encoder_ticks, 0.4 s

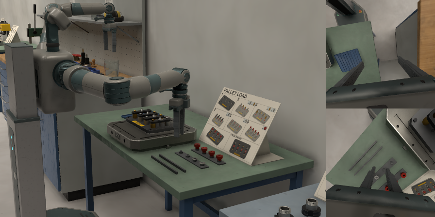R joints 100 88 -97 108 -88 93 -107, 446 -578 122, -1 1 -100, 80 60 0, 39. L joints -22 132 29 88 128 -91 18, 540 467 394, 0 0 -100, 0 100 0, 128. Torso joints 625. Base. Camera -513 -2217 703, 46 86 -24, 88 -47 0
3182,3048,950,3277,1048,3107,835,39,1796,3551,2380,3054,3509,1011,2252,128,625,0,0,2048

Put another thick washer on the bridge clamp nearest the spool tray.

3112,3003,916,3085,1031,3002,758,39,1796,3551,2380,3055,3509,1010,2252,128,625,0,0,2048
